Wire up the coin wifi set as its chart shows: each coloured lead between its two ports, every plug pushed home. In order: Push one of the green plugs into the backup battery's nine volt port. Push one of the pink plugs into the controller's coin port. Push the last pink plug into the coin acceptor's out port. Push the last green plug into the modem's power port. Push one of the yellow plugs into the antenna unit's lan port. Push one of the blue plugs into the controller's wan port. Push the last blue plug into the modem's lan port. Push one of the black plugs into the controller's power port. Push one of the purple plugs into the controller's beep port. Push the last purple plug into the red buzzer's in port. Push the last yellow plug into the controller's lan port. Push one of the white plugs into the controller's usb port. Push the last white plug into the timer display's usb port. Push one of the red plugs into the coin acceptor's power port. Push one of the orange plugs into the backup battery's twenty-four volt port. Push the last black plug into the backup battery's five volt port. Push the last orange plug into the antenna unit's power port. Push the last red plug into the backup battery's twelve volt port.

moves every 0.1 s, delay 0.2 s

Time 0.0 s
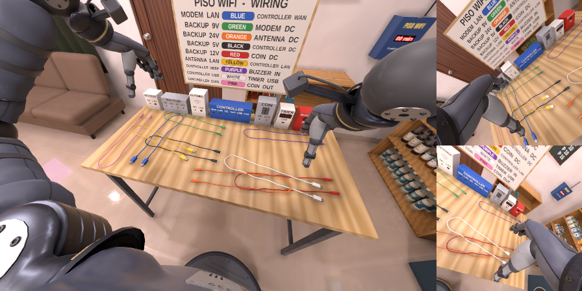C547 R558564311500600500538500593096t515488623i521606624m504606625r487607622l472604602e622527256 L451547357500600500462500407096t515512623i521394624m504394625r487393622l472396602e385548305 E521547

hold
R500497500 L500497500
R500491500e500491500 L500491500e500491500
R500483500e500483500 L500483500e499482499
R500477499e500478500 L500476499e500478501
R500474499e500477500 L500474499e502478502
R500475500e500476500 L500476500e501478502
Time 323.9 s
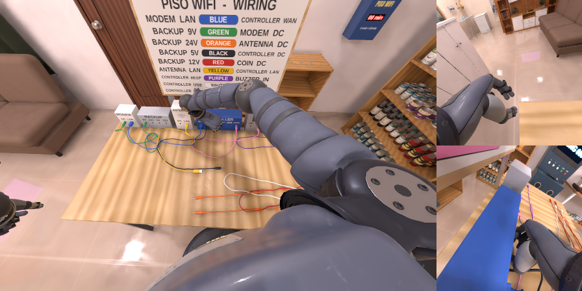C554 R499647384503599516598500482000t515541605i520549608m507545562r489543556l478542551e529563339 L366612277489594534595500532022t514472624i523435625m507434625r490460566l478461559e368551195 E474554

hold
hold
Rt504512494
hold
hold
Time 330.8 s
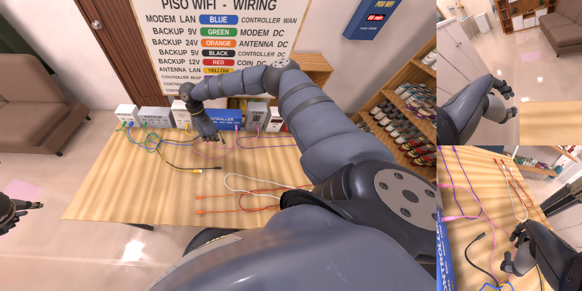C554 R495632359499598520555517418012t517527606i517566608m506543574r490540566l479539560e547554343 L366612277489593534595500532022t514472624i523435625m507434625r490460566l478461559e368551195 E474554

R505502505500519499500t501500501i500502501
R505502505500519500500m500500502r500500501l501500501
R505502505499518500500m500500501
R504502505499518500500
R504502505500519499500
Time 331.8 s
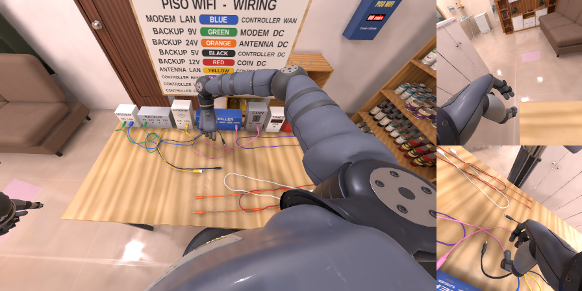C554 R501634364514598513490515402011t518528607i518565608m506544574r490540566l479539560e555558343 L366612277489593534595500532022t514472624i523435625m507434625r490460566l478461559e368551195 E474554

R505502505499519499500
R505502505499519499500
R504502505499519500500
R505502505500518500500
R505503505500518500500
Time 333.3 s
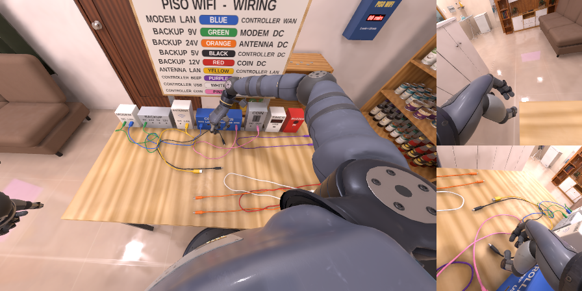C554 R509639371518598490411512456011t518528607i518565608m506544574r490540566l479539560e573560340 L366612277489593534595500532022t514472624i523435625m507434625r490460566l478461559e368551195 E474554

R502502502500508500500
R501501501500504500500
hold
hold
hold
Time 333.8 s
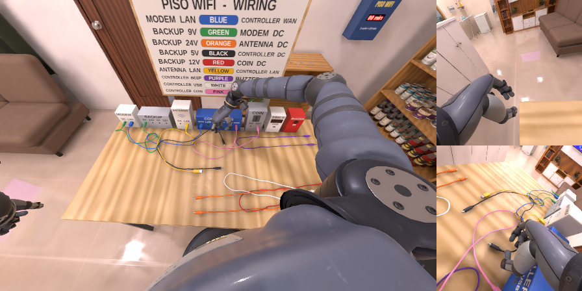C554 R510640372515598486404511475011t518528607i518565608m506544574r490540566l479539560e578560338 L366612277489593534595500532022t514472624i523435625m507434625r490460566l478461559e368551195 E474554

R500502499
R501504498
R501506498
R501506498
R501505498500501500500
R501505498
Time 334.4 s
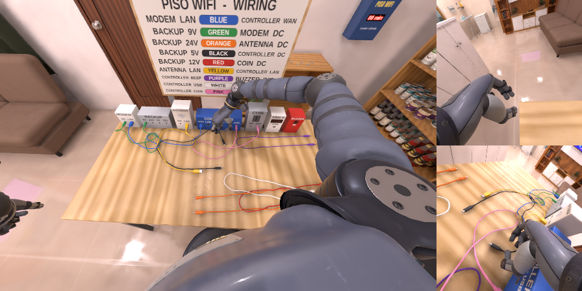C554 R510642372515598487404511475011t518528607i518565608m506544574r490540566l479539560e578561338 L366612277489593534595500532022t514472624i523435625m507434625r490460566l478461559e368551195 E474554

R501505498
R500506498
R500506498
R501505498500501501500
R501505498
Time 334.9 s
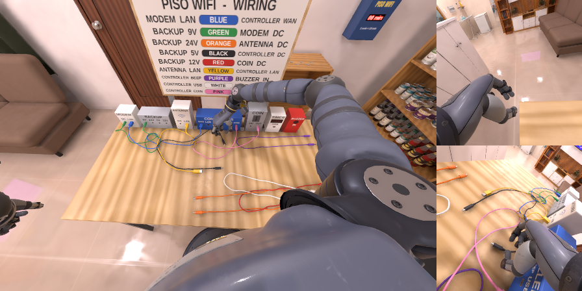C554 R511644371515598486404511476011t518528607i518565608m506544574r490540566l479539560e578562338 L366612277489593534595500532022t514472624i523435625m507434625r490460566l478461559e368551195 E474554

R501505498
R501506498
R501506499
R500505499
R500505498
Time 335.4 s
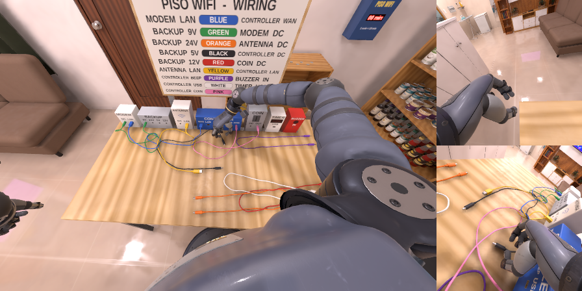C554 R511647370514598486403510477011t518528607i518565608m506544574r490540566l479539560e578563337 L366612277489593534595500532022t514472624i523435625m507434625r490460566l478461559e368551195 E474554

R501505498500501500500
R501506498
R501506498
R501506498
R501505499
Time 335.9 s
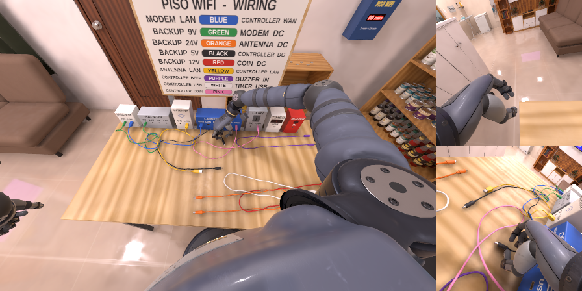C554 R511650369514598486403510478011t518528607i518565608m506544574r490540566l479539560e578565337 L366612277489593534595500532022t514472624i523435625m507434625r490460566l478461559e368551195 E474554

R500505500
R500505500
R500506500
R500506499
R500506499
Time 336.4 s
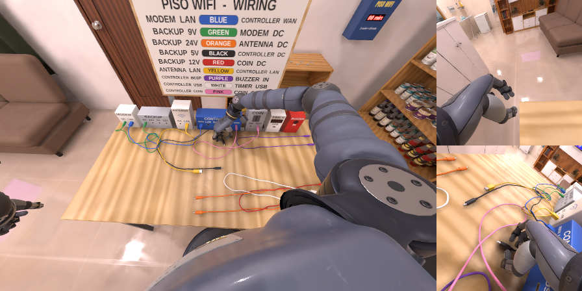C554 R512653369514598486403510478011t518528607i518565608m506544574r490540566l479539560e578566337 L366612277489593534595500532022t514472624i523435625m507434625r490460566l478461559e368551195 E474554

R500506500
R500506500
R500505500
R501504500
hold
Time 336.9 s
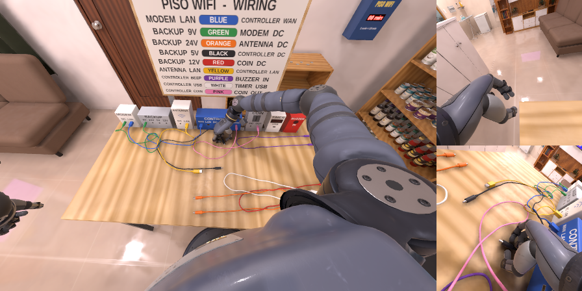C554 R511656369514598486403510478011t518528607i518565608m506544574r490540566l479539560e577568337 L366612277489593534595500532022t514472624i523435625m507434625r490460566l478461559e368551195 E474554

Ri499501501
hold
Rt499502499i499500501
Rt499505500i500496501
Rt500505500
Ri500496501
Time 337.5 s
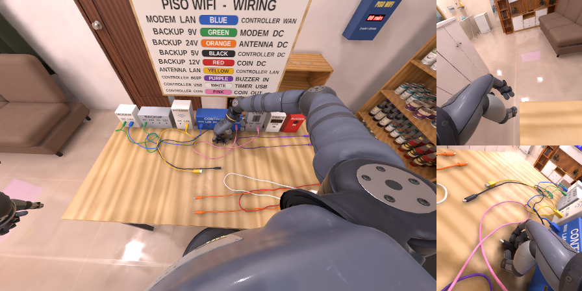C554 R511657369513598486403510478010t517529606i518565607m506544574r490540566l479539560e577569337 L366612277489593534595500532022t514472624i523435625m507434625r490460566l478461559e368551196 E474554

Rt500502500i500496501
Ri500496501
Rt500502499i501495500
Rt500499500i500499500
Rt501503498i501497498m500500499r500500499l500500499
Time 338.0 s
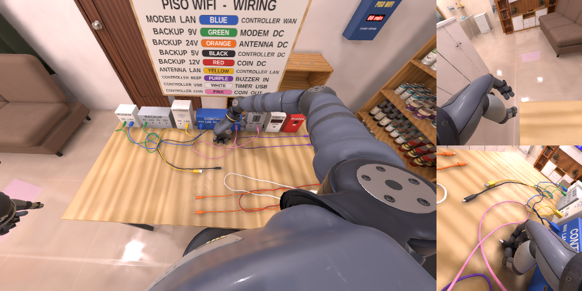C554 R511657369513598486403510478002t517534607i518559608m506544574r490540566l479539560e577568337 L366612277489593534595500532022t514472624i523435625m507434625r490460566l478461559e368551196 E474554

Rt501506497i501494497m500500497r500500497l500500497
Rt501508496i501493497
Rm500500497r500500497l501500497
Ri501493497m500500497r500500497
Rm500500497l501501498
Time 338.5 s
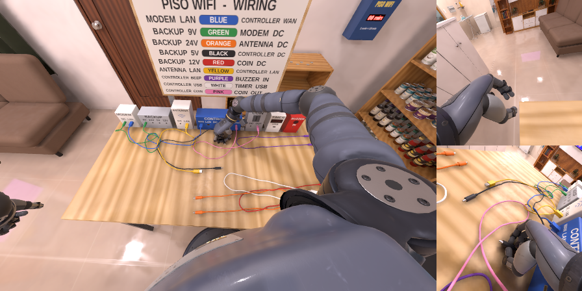C554 R511657369513598486403510478000t518535606i519557607m506544572r490540564l479539557e577569337 L366612277489593534595500532022t514472624i523435625m507434625r490460566l478461559e368551196 E474554

Rm500500497r500500497l500500498
Rt501508497m500500497l500500498
R501499500t501511495i502490495m500500497r500501497l500500498
R501495500t501511494m500500497l500501498
R500488500t501509496i502491496m500500497r500501498
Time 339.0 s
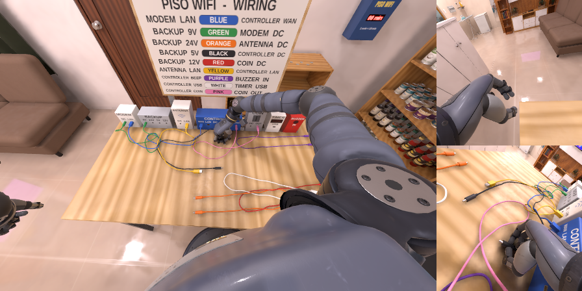C554 R511657369513598486403510478000t518535606i519557607m506544567r490540560l479540554e577568337 L366612277489593534595500532022t514472624i523435625m507434625r490460566l478461559e368551196 E474554

R500481500500498500500t501505498i501494498m500501498r500501498l500501499
R499480499500493500500i500495498m500501498l500501499
R497483498499489500500r499501499
R496486498499485500500i501494497r499501499
R496488498499483500500t500506497
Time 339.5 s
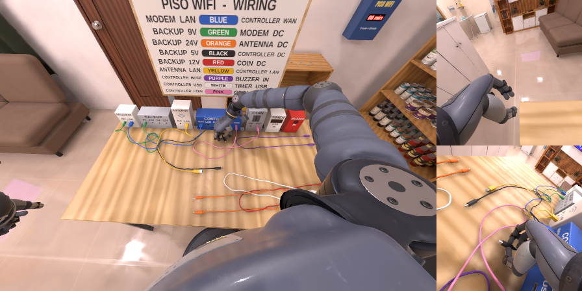C554 R512651368514598487404510473001t518535607i519557608m506545563r490542557l478541551e578565337 L366612277489593534595500532022t514472624i523435625m507434625r490460566l478461559e368551195 E474554

R497489498499481500500
R497489498498481500500
R497489497498481500500
R496489497499481500500
R496489497499482499500
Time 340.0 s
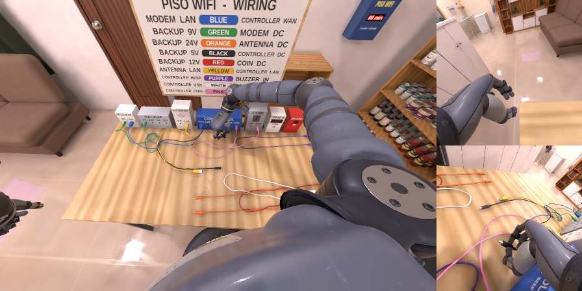C554 R510643367518598490419509442001t517535606i519557608m506545562r490542556l478542551e570563340 L366612277489593534595500532022t514472624i523435625m507434625r490460566l478461559e368551195 E474554

R497489498499482499500
R497490498499481499500
R497491497499481500500
R497493497498481499500
R498495497499482499500
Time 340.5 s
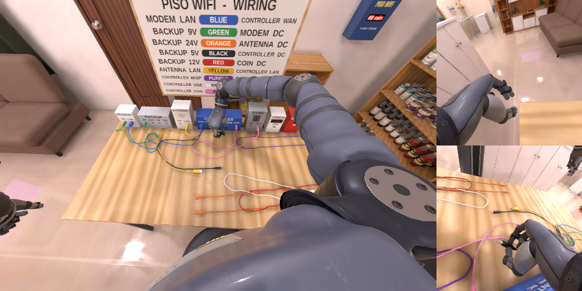C554 R508638366521598495444508418001t517535606i519557608m506545562r490542556l478542551e561562342 L366612277489593534595500532022t514472624i523435625m507434625r490460566l478461559e368551195 E474554

R497497497499482499500
R497498497499481499500
R497499498499481499500
R497500498499482499500
R497500497499482499500
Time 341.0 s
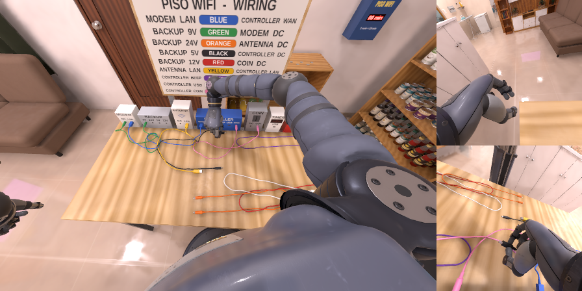C554 R507636365523597501475506403001t517535606i519557608m506545562r490542556l478542551e552561342 L366612277489593534595500532022t514472624i523435625m507434625r490460566l478461559e368551195 E474554

R497500497499481499500
R497500497499481499500
R498500497499481499500
R497500497499481499500
R498500497500482499500
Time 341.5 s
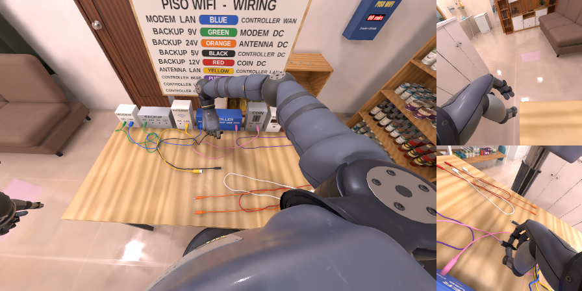C554 R505636364523597507509505401001t517535606i519557608m506545562r490542556l478542551e545561342 L366612277489593534595500532022t514472624i523435625m507434625r490460566l478461559e368551195 E474554

R497500497500482499500e489494500
R498500498500481499500
R498500498500481499500
R498500497499482499500
R498499497499482498500
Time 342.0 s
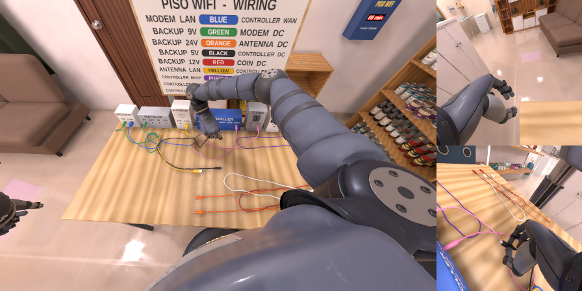C554 R504636363521597513539504408001t517535606i519557608m506545562r490542556l478542551e541559342 L366612277489594534595500532022t514472624i523435625m507434625r490460566l478461559e368551195 E474554

R498500498500481498500
R497500498500481499500
R497500497500482499500
R498500497500482499500
R498500497500481499500
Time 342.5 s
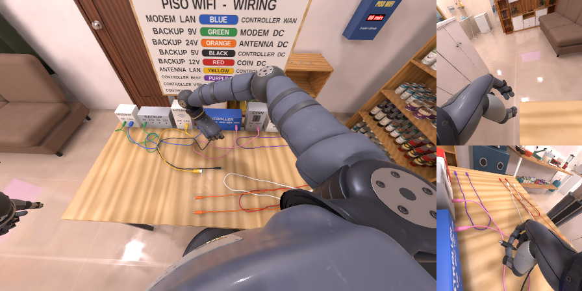C554 R502636362518597519568502427001t517535606i519557608m506545562r490542556l478542551e538557342 L366612277489593534595500532022t514472624i523435625m507434625r490460566l478461559e368551195 E474554

R498499498500481499500
R498500498501481499500
R498500498501482499500
R498500497500482499500
R498500498500482499500
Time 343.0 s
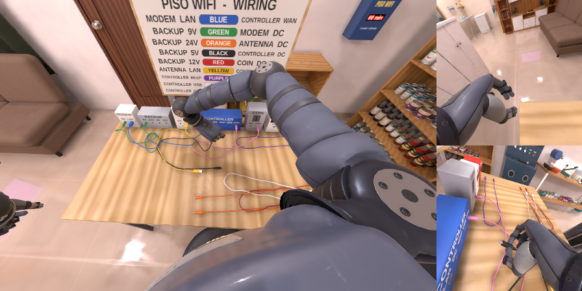C554 R501636361511596525591501458001t517535606i519557608m506545562r490542556l478542551e537553342 L366612277489593534595500532022t514472624i523435625m507434625r490460566l478461559e368551195 E474554

R498500498500482499500
R498503501500484500500
R499507505501487500500
R501512511501492499500
R501517515500496500500
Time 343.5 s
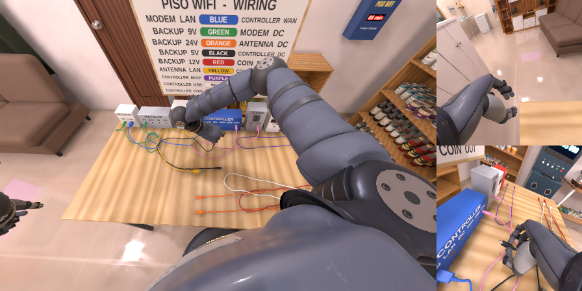C554 R499636361504596528599500486001t517535606i519557608m506545562r490542556l478542551e538551342 L366612277489593534595500532022t514472624i523435625m507434625r490460566l478461559e368551195 E474554

R501516514
R500512510
R500506505
R500502502
hold
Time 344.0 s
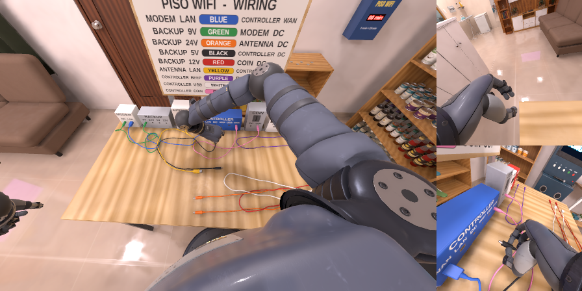C554 R500644367502596528600499493001t517535606i519557608m506545562r490542556l478542551e536556341 L366612277489594534595500532022t514472624i523435625m507434625r490460566l478461559e368551195 E474554

hold
hold
R500501506498501500500
R501503513496502500500
R501505519494503501500
R501506523494504501500
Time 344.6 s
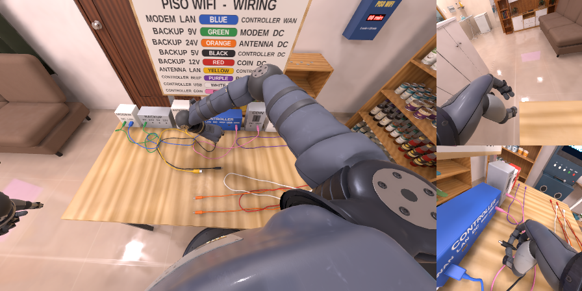C554 R500644368502596528600499493001t517535606i519557608m506545562r490542556l478542551e536556341 L366612277489593534595500532022t514472624i523435625m507434625r490460566l478461559e368551195 E474554

R500505522494503501500
R500503518496502501500t501508496i501493496r500501500
R500501514498501500500t501506497i501494497
R501500510
R500500507
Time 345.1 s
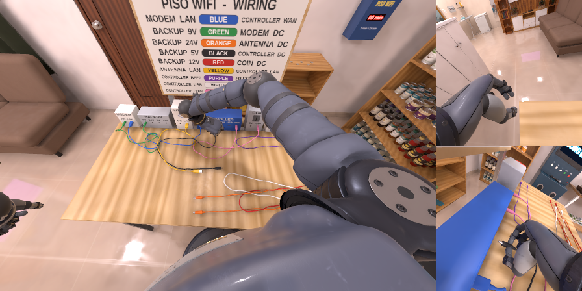C554 R500647378502598517599500487000t517535606i519557608m506545562r490543556l478542551e533560340 L366612277489594534595500532022t514472624i523435625m507434625r490460566l478461559e368551195 E474554

R500500506
R500500504
R501499504
Rt501507497i501493496
Rt502508496i501492495
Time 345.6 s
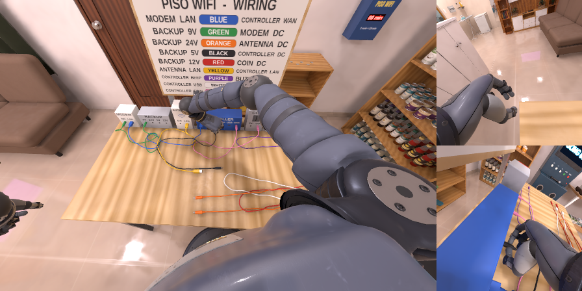C554 R500647382503599517599500487001t517535606i519557608m506545562r490543556l478542551e531562340 L366612277489593534595500532022t514472624i523435625m507434625r490460566l478461559e368551196 E474554

Rt502509496i501491495
Rt503510495i502490494
Rt503512494i503488493
R501500500
R500500497
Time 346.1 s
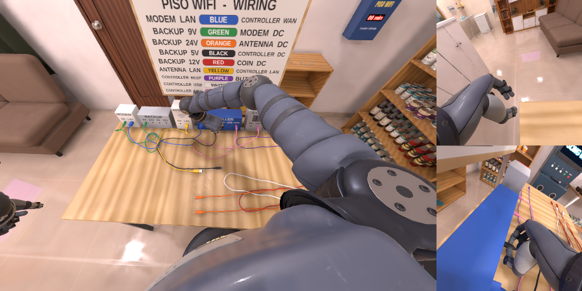C554 R500647382503599517599500487000t516536606i518557608m506545562r490543556l478542551e531562340 L366612277489593534595500532022t514472624i523435625m507434625r490460566l478461559e368551196 E474554

R500499497
R499497498t502508497i502492496r500500499
R499497501t501505498i501495497
R500499503
R500500504i501494497
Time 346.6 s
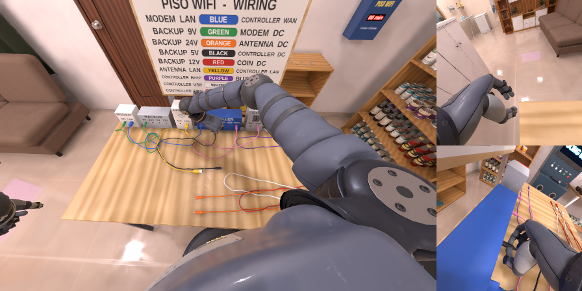C554 R500646381503599517599500487000t517536606i519556608m506545562r490543556l478542551e532561340 L366612277489593534595500532022t514472624i523435625m507434625r490460566l478461559e368551195 E474554

R500500504
Ri501493496
Rt502507497i501492495
Rt502508497i501491495
Rt502509495i502490494
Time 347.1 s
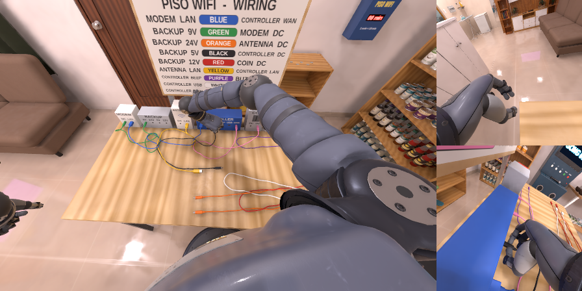C554 R500646383503599517599500487000t517536606i518557608m506545562r490543556l478542551e531562340 L366612277489593534595500532022t514472624i523435625m507434625r490460566l478461559e368551196 E474554

R501500502t502511494i502489493
R501500499i503488493
R501500497t503511495
R502502496t502509496i502490494
R502504498t502505498i502493496
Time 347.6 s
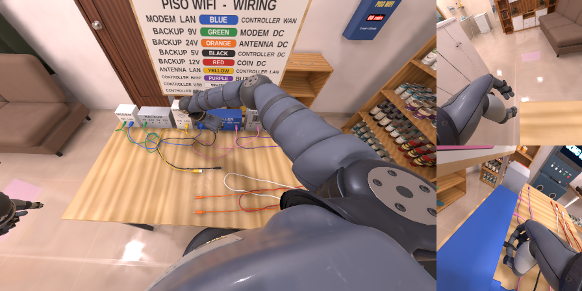C554 R500646382503598517599500487000t517536606i518557608m506545562r490543556l478542551e531561340 L366612277489593534595500532022t514472624i523435625m507434625r490460566l478461559e368551196 E474554

R502504501t501504499i501494497
R501502503
R500500504t501505498
R500500503
Rt501506497
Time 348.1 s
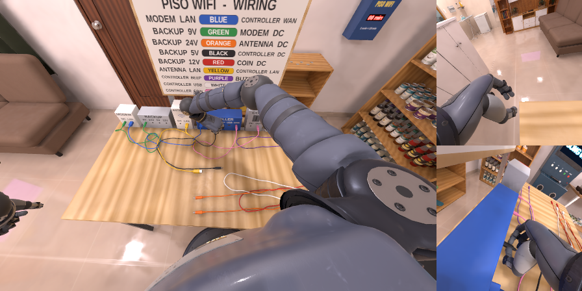C554 R501648382503599517599500487001t517535607i518556608m506545562r490543556l478542551e531562340 L366612277489593534595500532022t514472624i523435625m507434625r490460566l478461559e368551195 E474554

R501500502t501507497i501492496
Rt502508496i502491495
Rt502509496i502490494
Rt503513494i503488492m500500501
Rt503519489i504483487r500500501
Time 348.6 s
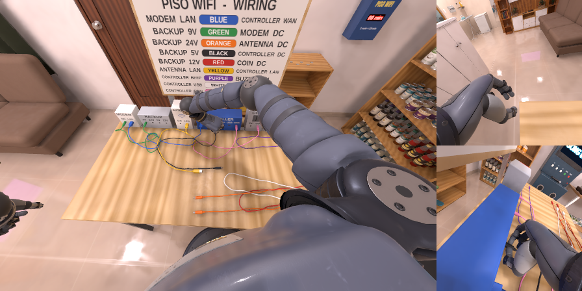C554 R501647383503599517599500487000t517535606i518556608m506545562r490543556l478542551e531562340 L366612277489593534595500532022t514472624i523435625m507434625r490460566l478461559e368551196 E474554

Ri504482487
R500499503t503519489i504481486
R499498505r500500499
R499498507i504481486
R499498508
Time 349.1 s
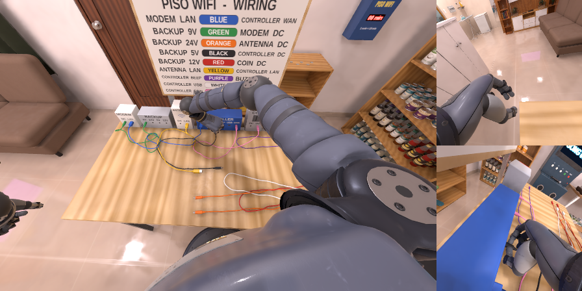C554 R500647383503599517599500487000t517537606i519556608m506545563r490543557l478542551e531562340 L366612277489593534595500532022t514472624i523435625m507434625r490460566l478461559e368551196 E474554

R500499508
R500499509
R500500510
R500500511
hold
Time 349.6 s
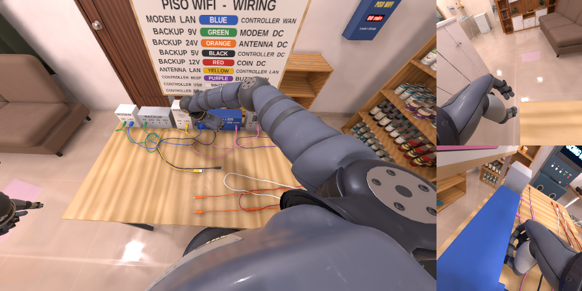C554 R500647385503599516599499487000t515537606i518557608m506545563r490543556l478542551e530563340 L366612277489593534595500532022t514472624i523435625m507434625r490460566l478461559e368551196 E474554

hold
hold
R500499503t504514493i503485490
R499499501t501505498i501494497
R499500501t500499500i500501500
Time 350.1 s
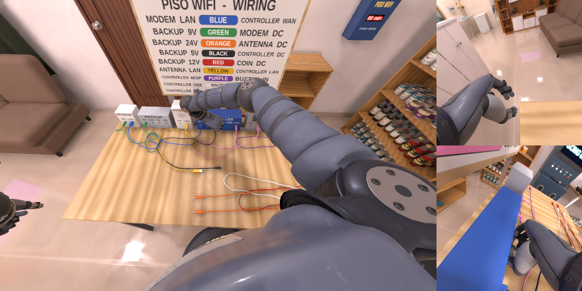C554 R500647386503599517599500487000t515537606i519557608m506545563r490543556l478542551e530563340 L366612277489593534595500532022t514472624i523435625m507434625r490460566l478461559e368551196 E474554

R499499501t500498500i500502500
R499496500t500496500i500502499
R500492499t500495500i500503499
R505484496500502500500t501494501i499507499m500499505r500500503l500499504
R512478494500504500500m500498507r500499504l500499503
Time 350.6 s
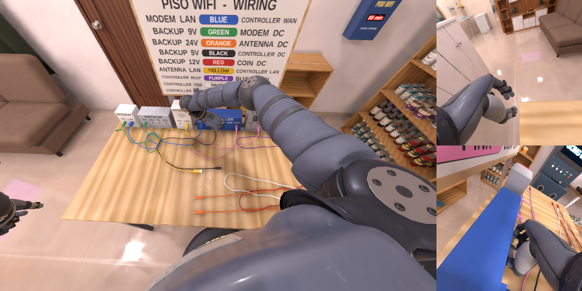C554 R500646385503598517599500487003t515534606i518560608m506545563r490543556l478542551e530562339 L366612277489594534595500532022t514472624i523435625m507434625r490460566l478461559e368551195 E474554

R523477491500508500500i499503500m500499507r500498507l501498506
R533481487499511501500t501499500m500500506r500499504l500499503e533480508
R542489486499514501500r500501503l500500503
R547496486499517500500r500500502l500500502
R550500488500518500500m500500501r500500502
